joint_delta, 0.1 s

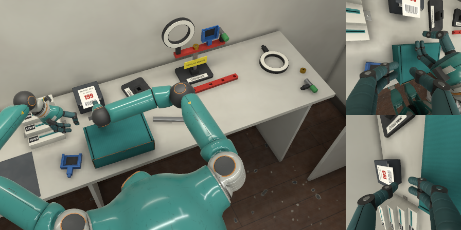R joints 102 26 -86 87 50 -75 -87, 593 51 118, 66 0 -75, -75 0 -66, 21, tips 0 -20 146, 12 18 147, -12 18 147. L joints 99 68 -83 87 -56 66 -63, 534 167 177, 0 -47 -88, -13 -88 47, 23, tips 0 22 146, 12 -18 147, -12 -18 147. Torso joints 464. Base. Camera -327 101 1307, 54 -23 -81, -39 -92 0

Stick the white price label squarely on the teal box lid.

R497465480433425534513501t500500500i500500500m500501501 L502513501487515525516491t500494499i500504499m500504499 B500500500
